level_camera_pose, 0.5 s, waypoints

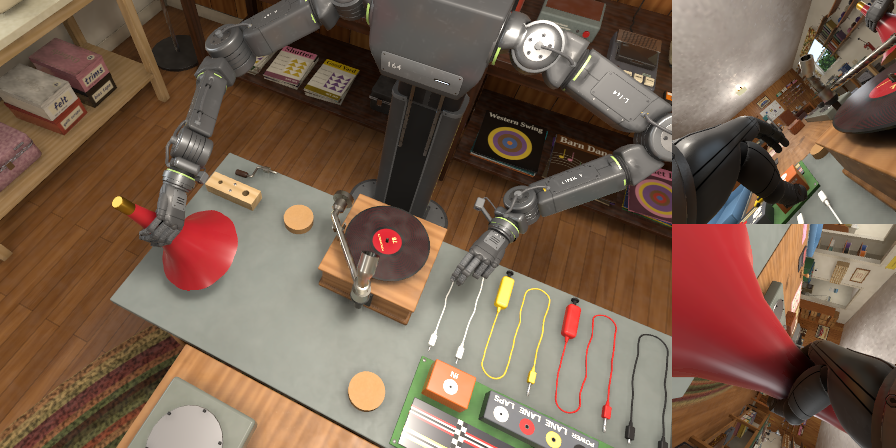R -364 780 440, -77 49 -41, 47 1 -88, 15, tips 14 22 102, 17 57 103, 4 43 103, -10 48 102, -22 51 91. L 299 839 386, -41 79 -46, 52 62 60, 52, tips 13 -7 105, 20 -72 106, 5 -71 105, -8 -34 56, -18 -33 50. Base. Camera 989, 3 85 52, 100 -3 0
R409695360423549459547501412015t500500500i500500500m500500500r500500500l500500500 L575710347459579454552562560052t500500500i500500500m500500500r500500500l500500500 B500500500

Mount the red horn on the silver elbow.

R429684363456580459561494421000t499529489i500487497m500494497r500497498l501499500 Lt500501500m501500501
